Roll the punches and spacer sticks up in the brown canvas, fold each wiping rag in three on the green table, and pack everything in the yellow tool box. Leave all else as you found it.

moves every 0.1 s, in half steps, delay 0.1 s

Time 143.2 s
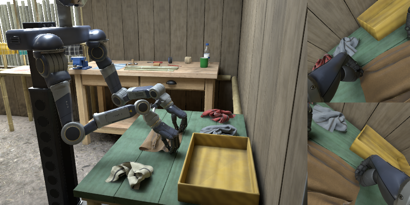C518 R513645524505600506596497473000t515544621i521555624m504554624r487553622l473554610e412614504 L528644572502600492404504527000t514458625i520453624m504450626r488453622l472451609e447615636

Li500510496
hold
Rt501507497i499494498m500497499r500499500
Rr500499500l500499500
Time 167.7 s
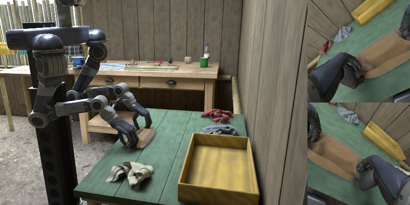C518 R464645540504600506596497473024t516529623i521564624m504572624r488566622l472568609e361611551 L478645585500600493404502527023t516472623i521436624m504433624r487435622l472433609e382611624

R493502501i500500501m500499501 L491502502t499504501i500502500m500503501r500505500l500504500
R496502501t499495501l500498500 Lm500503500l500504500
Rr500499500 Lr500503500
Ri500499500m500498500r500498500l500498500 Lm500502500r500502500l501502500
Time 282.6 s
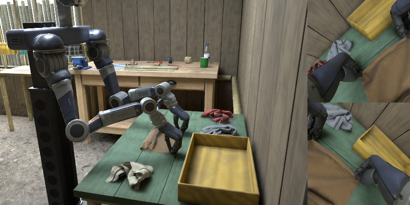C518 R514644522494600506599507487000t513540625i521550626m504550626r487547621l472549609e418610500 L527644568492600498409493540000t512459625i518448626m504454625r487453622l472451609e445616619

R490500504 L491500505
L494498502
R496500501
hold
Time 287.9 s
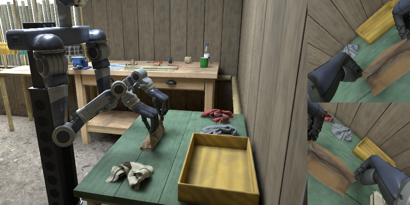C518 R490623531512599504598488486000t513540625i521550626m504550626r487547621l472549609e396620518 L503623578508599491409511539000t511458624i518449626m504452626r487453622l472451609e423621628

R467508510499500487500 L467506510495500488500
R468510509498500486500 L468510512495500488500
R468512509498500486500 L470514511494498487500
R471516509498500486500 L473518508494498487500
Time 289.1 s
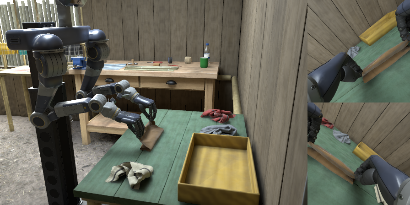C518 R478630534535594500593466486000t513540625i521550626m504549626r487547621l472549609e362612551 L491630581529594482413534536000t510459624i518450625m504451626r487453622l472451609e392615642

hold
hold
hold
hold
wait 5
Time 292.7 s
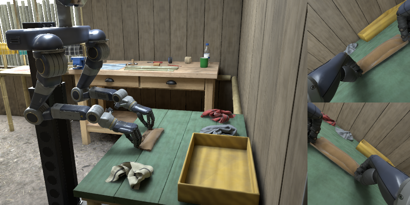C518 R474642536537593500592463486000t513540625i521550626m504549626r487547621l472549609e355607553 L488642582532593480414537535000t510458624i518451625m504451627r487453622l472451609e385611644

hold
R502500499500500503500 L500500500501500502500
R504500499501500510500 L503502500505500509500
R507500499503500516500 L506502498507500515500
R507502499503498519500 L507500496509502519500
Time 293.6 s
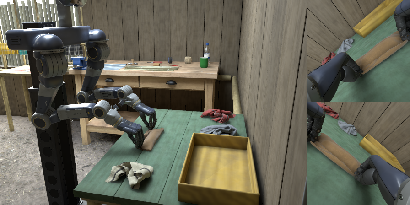C518 R476643535522598502597479486000t513540625i521550626m504550626r487547621l472549609e364613550 L490643581517598487410521538000t510458624i518451625m504451627r487453622l472451609e394616641

hold
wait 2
Rt504522491i499487495m501495497r500501501l500501500 Lt507479491i501511495m501507495r500498500l500499500
Rt503509496i500498498m500503499r499508501l499506501 Lt506492497i502501499m500496500r500493500l499494500
Rt502494499i500511501m500510499r500513501l499513501 Lt505509500i502488501m500490500r499481502l499482501
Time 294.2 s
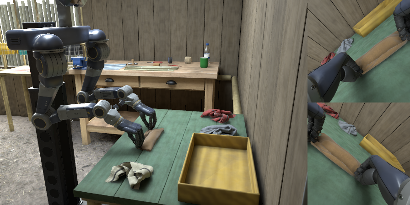C518 R476643535522598502597479486000t514540625i521550626m504550626r487548622l472550609e364613550 L489643581517598487410521538000t510458624i518450625m504450627r487452622l472450609e394616641

Rt501488500i500514501m500511500r500516500l500515500 Lt505515501i502485501m500489500r500487500l500485500
Rt501486500i500517500m500514500 Lt505517501i502483500m501489499l501491500
Rt500491500i500508499m500508500r500507499l501507499 Lt502509501i501492500r501496498l502495499
Rt500497500i500502499m500504500 Lt500502500i500498500
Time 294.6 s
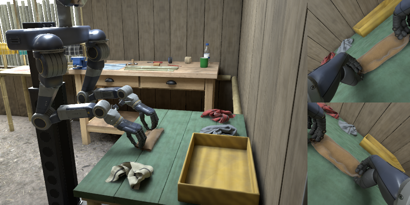C518 R476643535522598502597479486017t515531624i521564626m504562625r487563622l472564609e364613550 L489643581517598487410521538017t515470624i521436626m504439626r487438622l472435610e394616641

Lr500497500
R497498500 L498498501
R496498501t500501500 L498496501
R496496501 L496496501
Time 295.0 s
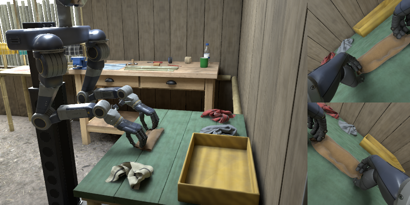C518 R476643535522598502597479486023t515528624i521566625m504566625r487566621l473567609e364613550 L489643582517598487410521538022t515472624i521434626m504435626r488434622l473432609e394616641

R496496501 L493496501
R493494501501500502500 L493494501
R493490501 L494490502501502502500
R493480498500496503500 L495482504503504503500
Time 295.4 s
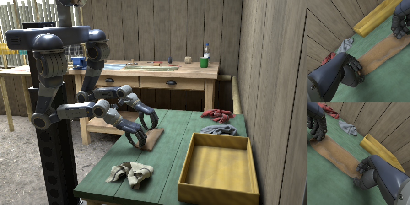C518 R475642536521598503597480486022t515528624i521566625m504566625r487566621l473567609e364612550 L488642582517598487410521538022t515472624i521434626m504435626r488434622l473432609e393615641

R492470497500492506500 L495470504502506506500
R495462494499492508500 L497462505504508507500
R495460494501490510500 L498458507505510509500
R493460492501490510500 L495460507504510507500
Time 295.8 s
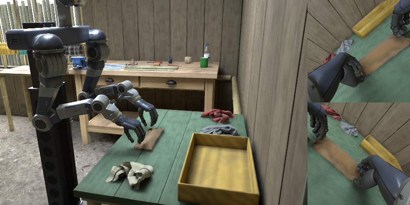C518 R474636535517598503598483490022t515528624i521566625m504566625r487566621l473567609e367614547 L488637583513598488411517542022t515472624i521434626m504435626r488434622l473432609e396617640

R493464495501492507500 L497464505504508507500
R495474497501494504500 L497474505502506506500
R496486498 L498486504
L498494501
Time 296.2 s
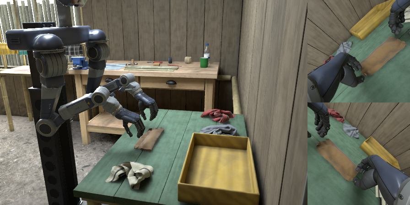C518 R472629534512599505599489496022t515528624i521566625m504566625r487566621l473567609e373618541 L487629584507599490413511548022t515472624i521434626m504435626r488434622l473432609e403619637

R497498500501500502500 L498496501500500500500
hold
hold
hold
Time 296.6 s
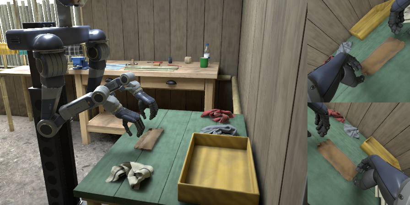C518 R472629534511599505599490497022t515528624i521566625m504566625r487566621l473567609e374618540 L487629584507599490413510549022t515472624i521434626m504435626r488434622l473432609e403619636

R500500500t500491500i500509500m500509500r500509500l500509500 L500500500t500507500i500493500m500492500r500492500l500493500
R503500500498500501500 L503502497501500502500t500509500i500491500m500491500r500491500l500491500
R513504499498502504500i500507500 L512504495503498503500
R524508497500504506500 L522508492502496506500
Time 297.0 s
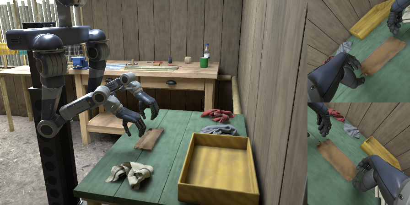C518 R474629534509599505600491496039t515520624i521574625m504574625r487575621l473576609e376619537 L488629584505599491413509548038t515479625i521427626m504427626r488426622l473424609e406620635

R536510498502506509500 L532510488504494507500
R541512496502508511500 L538512486505492509500
R544514496501508513500 L541512483505492512500
R541512496501506510500 L539512484505494512500
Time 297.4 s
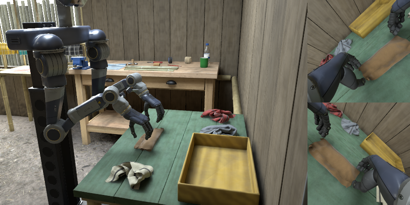C518 R481632533502600505600498491040t515520624i521574625m504575625r487575621l472576609e385621528 L495632581500600494410502544039t515480624i521426626m504426626r487425622l473423609e414621632

R534508497502506509500 L532510488505494509500
R527506498501506507500 L525508492504494507500
R517504498e529494472 L516504494
R507502499e514496483 L506502498
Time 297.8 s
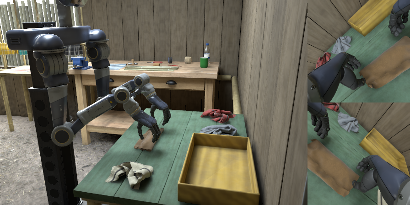C518 R488634532496600506599505487040t515520624i521574625m504575625r487575621l472576609e397620518 L502634579493600497409495540040t515480624i521426626m504426626r487425622l473423609e425621627

R500500500500500500500e505498493 L500500500
Re503498500
hold
R498500501500500500500
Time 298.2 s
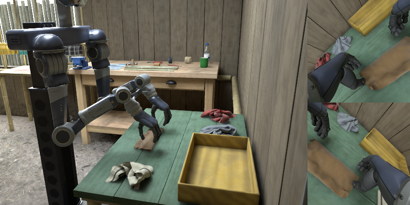C518 R489634532496600506599505487040t515520624i521574625m504575625r487575621l472576609e399619515 L502634579493600497409495540040t515480624i521426626m504426626r487425622l473423609e426621627

Rt500497500i500503500m500503500r500503500l500504500 Lt500503500i500497500m500497500r500497500l500497500
hold
R497500500 L497500500
hold
L498500501
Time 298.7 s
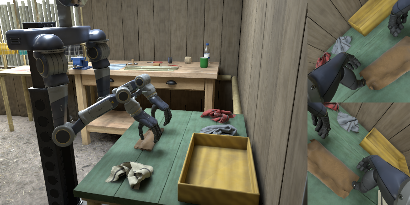C518 R489634532496600506599505487045t515517624i521577625m504577625r487578621l472580609e399620516 L502634579493600497409495540045t515483624i521423626m504423626r487423622l473420609e425621627

R500506500 L500506500
R498512501 L500512500
R498516501 L500516500
R497520500 L498520501
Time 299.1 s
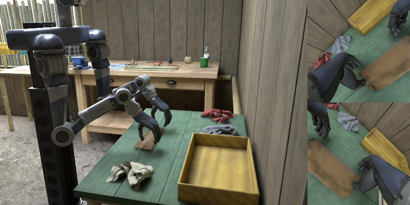C518 R489636532496600506599505487046t515517624i521577625m504578625r487578621l472580609e398620516 L503636579493600497409495540045t515483624i521423626m504423626r487422622l473420609e425621627

R497522500 L498520501
R498520501 L500520500
R498518501 L500518500
R497516500 L498516501
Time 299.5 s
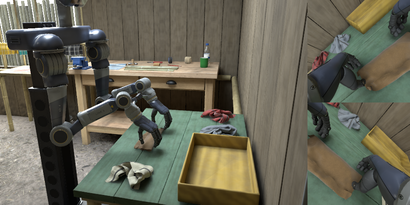C518 R489640532496600506599505487046t515517624i521577625m504578625r487578621l472580609e395620518 L503640578493600497409495540045t515483624i521423626m504423626r487422622l473420609e423621628

R497514500 L498514501
R498512501 L498512501
hold
R500502500 L497502500
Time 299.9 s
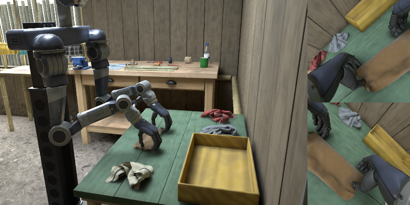C518 R489644532496600506599505487046t515517624i521577625m504578625r487578621l472580609e393621520 L503644579493600497409495540045t515483624i521423626m504423626r487422622l473420609e421621628

hold
hold
hold
Rt500505500i500495500m500495500r500495500l500494500 Lt500494500i500507500m500506500r500505500l500505500
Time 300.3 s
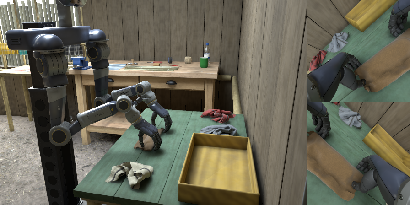C518 R489644532496600506599505487046t515517624i521577625m504578625r487578621l472580609e393621520 L503644579493600497409495540045t515483624i521423626m504423626r487422622l473420609e421621629

hold
Rt500505500i500495500m500495500l500494500 Lt500494500i500507500m500506500r500505500
Rt500504500i500495500m500495500r500495500l500494500 Lt500495500i500507500m500506500r500505500l500505500
Ri500495500m500495500l500494500 Lt500496500i500507500m500506500r500505500
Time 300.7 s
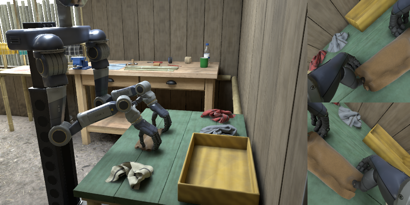C518 R489644532496600506599505487035t515522624i521572625m504572625r487573621l472574609e393621520 L503644579493600497409495540032t515477624i521430626m504429626r487428622l473425609e421621629

Rt500503500i500495500m500495500r500496500l500495500 Lt500496500i500507500m500506500r500505500l500505500
Rt500503500i500495500m500495500r500496500l500495500 Lt500496500i500507500m500506500r500505500l500505500
Rt500503500i500495500m500495500r500496500l500495500 Lt500495500i500507500m500506500r500505500l500505500
Rt500504500i500495500m500495500r500496500l500495500 Lt500495500i500508500m500506500r500505500l500505500
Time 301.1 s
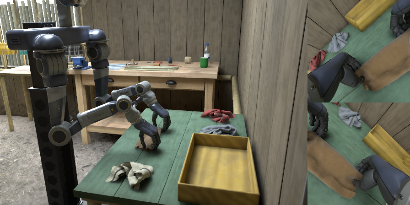C518 R489644532496600506599505487026t515525624i521565625m504566625r487568621l472567609e393621520 L503644579493600497409495540019t515472625i521439626m504437626r487434622l472431609e421621629

Rt500504500i500495500m500495500r500496500l500495500 Lt500495500i500508499m500506499r500505500l500505500
Rt500504500i500495500m500495500r500496500l500495500 Lt500495500i500508499m500506499r500505500l500505500
Rt500504500i500494500m500495500r500496500l500495500 Lt500495500i500507499m500506500r500505500l500505500
Rt500504500i500494500m500495500r500496500l500495500 Lt500495500i500506499m500505500r500506500l500505500
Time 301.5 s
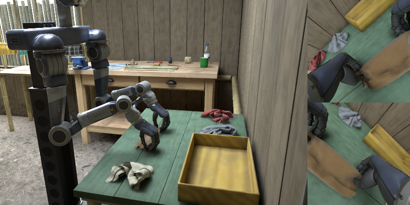C518 R489644532496600506599505487015t515529624i521559626m504560625r487563621l472560609e393621520 L503644579493600497409495540005t515467625i521448626m504445625r487440622l472438609e421621629

Rt500504500i500494500m500495500r500496500l501495500 Lt500494500m500505500r500506500l500505500
Rt499505500i500493500m500495500r500496500l501495500 Lt500494500i500504499m500506500r500506500l500505500
R497500500t499505500i500493499m500495500r500496500l500495500 Lt500492499r500506500l500505500
Rt499505500i500493498m500495500r500495500l500495500 Lt500490497i499506498m500503499r500506500l500508500
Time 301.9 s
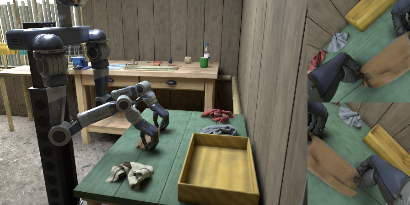C518 R489644532496600506599505487004t515534625i521553626m504553626r487557621l472553609e393620520 L503644578493600497409495540000t515464626i522449626m504450627r487449622l472445609e421621629

Rt500506500m500494500r500495500l500496500 Lt501478492i498513495m500506496
Rt500507499m500495499r500495500 Lt503469487i497518492m500508495
Rt500505499i499498499m500499499r500493500 Lt503467485i498520491m501509495
Rt501516495i498491497m501496498l500499500 Li497519491
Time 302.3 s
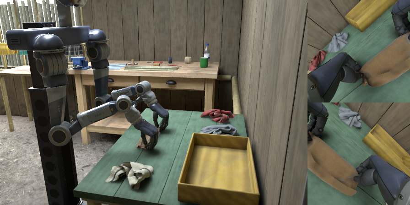C518 R489644532496600506599505487000t516535626i522551626m504549626r487552621l472549609e393621520 L503644578493600497409495540000t516463625i523449626m503451626r487453622l472451609e421621629

Rt502526490i498486495m501493497 Lt502467485
Rt503532486i498481492m501491496
Lt503468485m500509495
hold
hold
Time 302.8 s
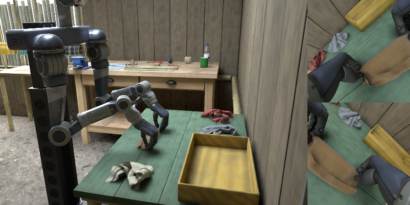C518 R489644532496600506599505487000t516537625i521551626m504548626r487547621l472549609e393621520 L503644578493600497409495540000t516462625i522448626m505451626r487453622l472451609e421621629

R496502501
L496500501
R496502501
R496502501 L494502502
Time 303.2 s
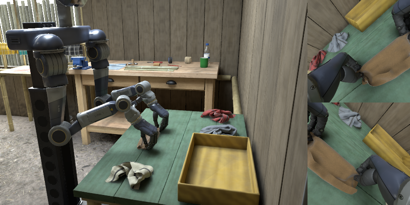C518 R488644532496600506599505487000t516537625i521551626m504548626r487547621l472549609e393621520 L502644579493600497409495540000t516462625i522448626m504451626r487453622l472451609e421621629

R494502502 L494500502
R494502502 L494500500
R494502502
L496500501
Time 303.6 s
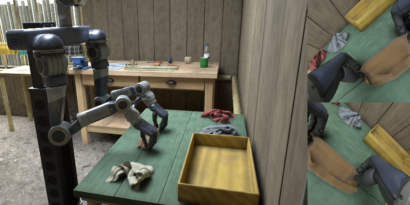C518 R488644532496600506599505487000t516537625i521551626m504548626r487547621l472549609e393621521 L502644579493600497409495540000t516462625i522448626m504451626r487453622l472451609e420621629

R496502501
hold
hold
hold
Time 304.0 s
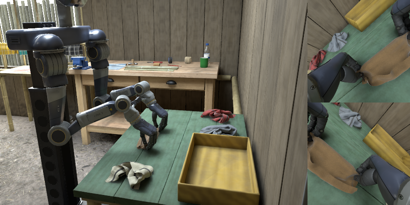C518 R488644533496600506599505487000t516537625i521551626m504548626r487547621l472549609e392621521 L501644579493600497409495540000t516462625i522448626m504451626r487453622l472451609e420621629

hold
hold
hold
hold
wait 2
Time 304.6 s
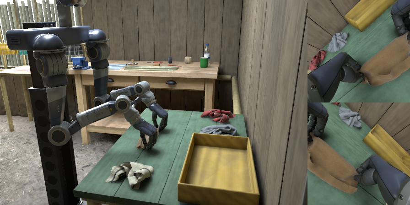C518 R488644533496600506599505487000t516537625i521551626m504548626r487547621l472549609e392621521 L501644579493600497409495540000t516462625i522448626m504451626r487453622l472451609e420621629

hold
hold
R496498501 L498496501
R496494501 L497492500
R498488501 L497488500
